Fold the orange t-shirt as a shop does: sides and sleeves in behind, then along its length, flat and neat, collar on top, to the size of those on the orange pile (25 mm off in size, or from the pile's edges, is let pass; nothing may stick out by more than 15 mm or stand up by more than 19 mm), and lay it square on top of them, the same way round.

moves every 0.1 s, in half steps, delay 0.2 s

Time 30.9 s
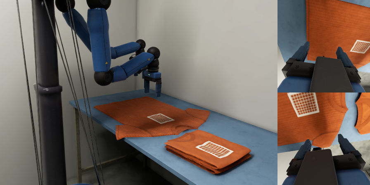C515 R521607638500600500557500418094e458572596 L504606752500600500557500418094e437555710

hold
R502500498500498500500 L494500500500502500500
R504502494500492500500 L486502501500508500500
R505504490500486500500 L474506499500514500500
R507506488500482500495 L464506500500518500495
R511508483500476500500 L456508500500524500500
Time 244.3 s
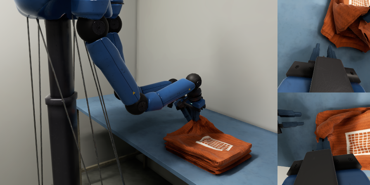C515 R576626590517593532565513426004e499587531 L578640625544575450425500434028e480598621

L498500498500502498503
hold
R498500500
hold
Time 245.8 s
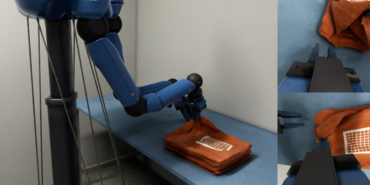C515 R576624586517592536565517426002e498589527 L578640623543576451425500434031e479599620

R499488474508502502500 L505502478506500506500
R499488476508502502500 L507502476506500506500
R499490478508500502500 L509506476506500506503
R497492482506500502500 L509508476506500506500
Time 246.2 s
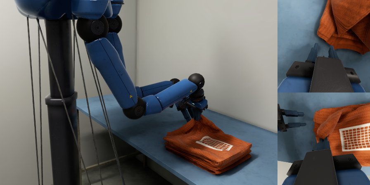C515 R576622581516590541564522426002e496590523 L579640618540580455425500434038e480598619

R499492486506502502500 L509510476506500506500
R499494490 L509508480506500504500
R498496492504500502500 L507506484504500504500
R498498494 L505506486
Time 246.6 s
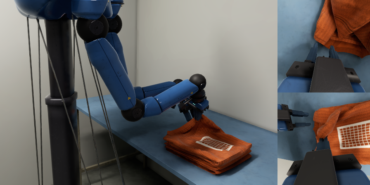C515 R576620577516588545563526427002e496591521 L581642613536583459425500434041e482598618

R500498496502500500500 L503504490502500502500
hold
hold
hold
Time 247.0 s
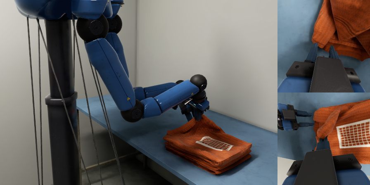C515 R575619576515587547563528428002e495591520 L582644610535585460425500434041e483598618

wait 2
L500502498
L502502496502500500497
L506504494
L508504492504498500500
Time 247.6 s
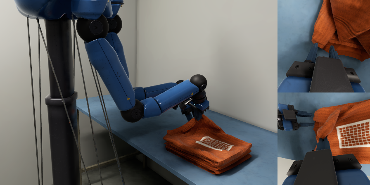C515 R575619576515587547563528428002e495591521 L582644610535585460425500434041e483598618

L508506492506498500500
L507506490506498500494
L507508490506498500500
L508510492506498500500
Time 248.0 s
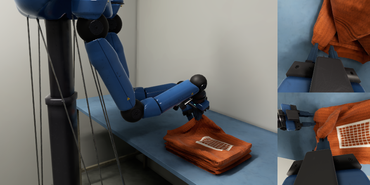C515 R575619576515587547563528428002e495591521 L584645608535586464426502433032e484598617

L508512494506498500500
L506514496506498500500
L504516496
L502516498500500500497
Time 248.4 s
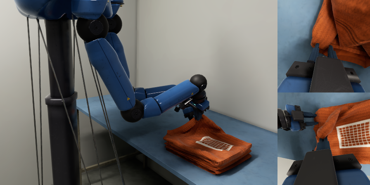C515 R575619576515587547563528428002e495591521 L585648606536588469427505432032e485598616

L500512500
L500512500
L500510500
L500506500
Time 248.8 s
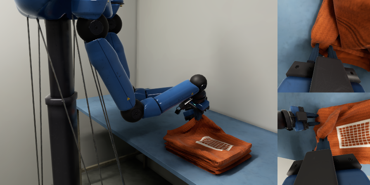C515 R575619576515587547563528428002e495591521 L586651606536588469427506432032e485598616

hold
hold
hold
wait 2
L498502498500500500497
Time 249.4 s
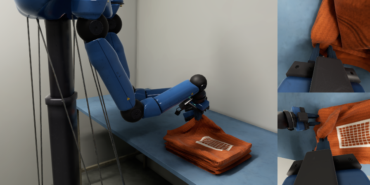C515 R575619576515587547563528428002e495591521 L586652606536588469427506432029e485598616

L498502498500500500494
hold
L500502498500500500490
hold
L498504500500500500497
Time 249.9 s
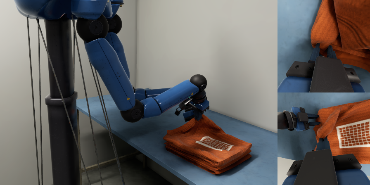C515 R575619576515587547563528428002e495591521 L586652606536588469427506432020e485598616

hold
L498502498500500502496
hold
L500502500500502500497
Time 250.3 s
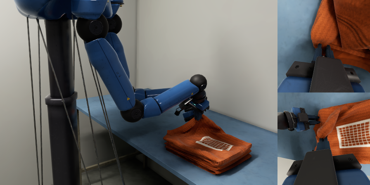C515 R575619576515587547563528428002e495591521 L585652606536588469427506432013e485598616

L500504500
L500504498500500500497
L498502498
L498502500500500502497
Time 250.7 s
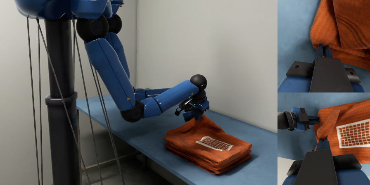C515 R575619576515587547563528428002e495591521 L586652605536588469427506432006e485598616

hold
L498502498
hold
L498504498
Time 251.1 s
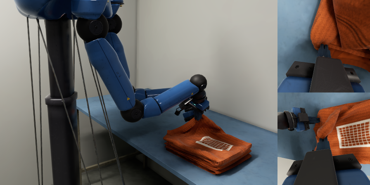C515 R575619576515587547563528428002e495591521 L585652605535588469426505432002e485598616

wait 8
L498498498
L498494498498500502500
L496492496
L496490496
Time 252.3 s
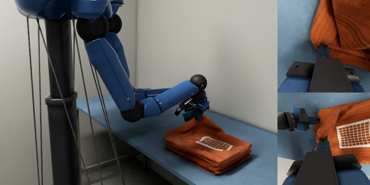C515 R575619576515587547563528428002e495591521 L585652605535588468426505432002e485598616

L498490498
L498490498
L498488498498500502500
L498488498
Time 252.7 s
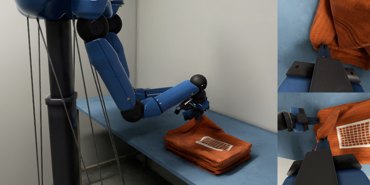C515 R575619576515587547563528428002e495591521 L584650605534588468426504432002e485598616

L498488498
L498490498
L498494498500502500500
hold
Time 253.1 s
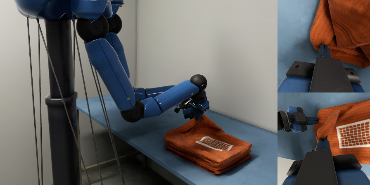C515 R575619576515587547563528428002e495591521 L584647604534588467426503432002e485598616

hold
L498500498498498500500
L498498496
L496496492498498502500
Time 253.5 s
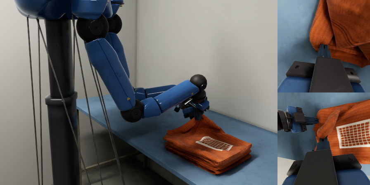C515 R575619576515587547563528428002e495591521 L584647604533588467426503433002e484598616

L493496488496498502500
L491496486494496502500
L491498484494496504500
L491498484496496504500
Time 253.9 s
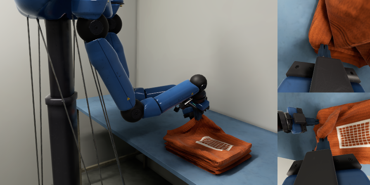C515 R575619576515587547563528428002e495591521 L583646602533588465427500431002e484598616

L491498484496496502500
L491500484496494502500
L491500484496494500500
L491500484496496500500
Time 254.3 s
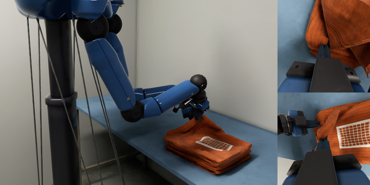C515 R575619576515587547563528428002e495591521 L581646598532587463430496429002e482598615

L491500484498496502500
L493500486498496502500
L495502488498496500500
L495502490498498500500
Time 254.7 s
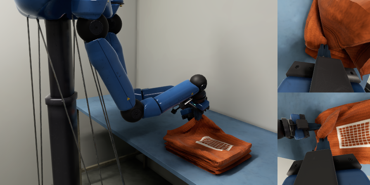C515 R575619576515587547563528428002e495591521 L579646595532587463432494427002e480599615

L496500494
hold
L500500498
hold
